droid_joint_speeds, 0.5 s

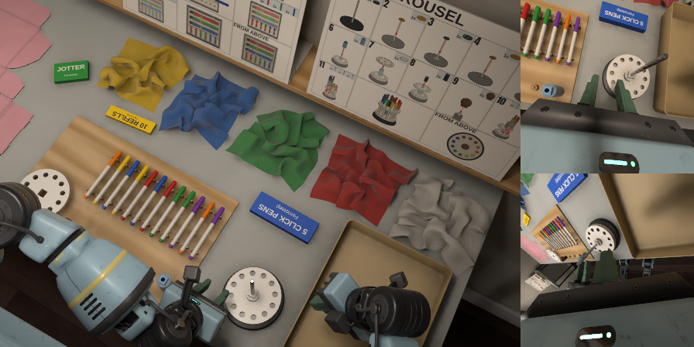R joints 122 31 -80 63 -65 88 -142, 626 -159 169, -10 51 -86, -11 -86 -50, 0. L joints 141 10 -112 110 65 -78 112, 533 14 110, 61 8 -79, 13 -99 0, 30. Torso joints 352. Base. Camera 406 -198 1163, 33 26 -91, 62 -79 0

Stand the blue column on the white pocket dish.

[0.00, 0.00, 0.00, 0.00, 0.00, 0.00, 0.00, 1.00, 0.10, 0.57, -0.20, 0.63, -0.25, 0.09, 0.01, 0.72, -0.001, 0.000, 0.000, 0.000]
